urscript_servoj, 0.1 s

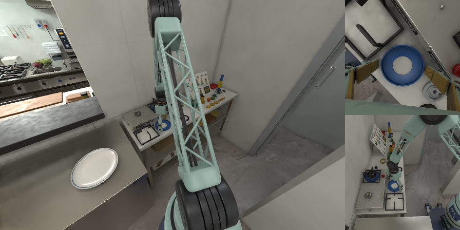R joints 37 45 113 0 22 -66, 595 -429 13, 0 0 -100, 49 -87 0, 164. Torso joints 177. Base. Camera 33 142 758, 48 -62 -62, -79 -62 0
servoj([0.6490, 0.7881, 1.9712, -0.0010, 0.3837, -1.1563])
rq_move(17)
set_torso([0.177])
set_base([0.000, 0.000, 0.0000])

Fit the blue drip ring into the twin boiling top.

servoj([0.6487, 0.7881, 1.9717, -0.0014, 0.3816, -1.1557])
rq_move(52)
set_base([0.000, 0.000, -0.0001])
